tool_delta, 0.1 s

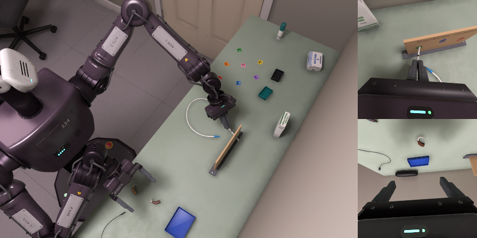R -168 962 221, 64 62 -45, 58 0 81, 110. L 154 1038 514, 35 82 -45, -80 1 -61, 3. Camera 1865, -4 88 47, 100 4 0

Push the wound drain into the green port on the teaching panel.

R500499502500500500500 L512499508497497504497
